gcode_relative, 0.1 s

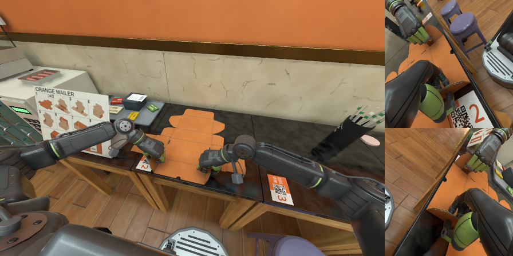R 376 21 19, 0 1 -100, -1 100 1, 0, tips 18 35 105, 20 50 106, 6 43 71, -10 41 64, -21 40 57. L 372 253 19, 0 0 -100, 0 100 0, 0, tips 18 -35 106, 20 -50 107, 6 -43 72, -10 -40 65, -21 -39 58. Base. Camera 102 21 550, 70 17 -70, 23 -97 0

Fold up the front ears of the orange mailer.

T1 G91 G1 X-1.2 Y-11.7 Z-0.1 A-0.1 B0.0 C-0.2 S0.0
T1 M100 (index) 0.3 -1.1 -0.2
T1 M100 (middle) 0.0 0.0 -1.4
T2 G91 G1 X-0.9 Y-13.8 Z0.3
T2 M100 (middle) 0.0 -0.1 -1.2
T2 M100 (ring) 0.0 -0.7 -1.3
T2 M100 (little) 0.4 -0.5 -1.1
